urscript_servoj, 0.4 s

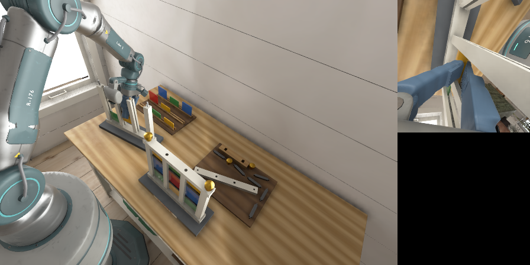R joints -18 39 99 4 63 -82, 486 162 873, -35 -5 -93, -93 -12 36, 3. Torso joints 144. Base. Camera 99 -431 1500, 60 32 -73, 56 -82 11
servoj([-0.3106, 0.6867, 1.7222, 0.0695, 1.0916, -1.4324])
rq_move(247)
set_torso([0.144])
set_base([0.000, 0.000, 0.0000])

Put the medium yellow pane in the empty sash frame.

servoj([-0.3117, 0.7526, 1.7270, 0.0723, 1.0217, -1.4378])
rq_move(255)
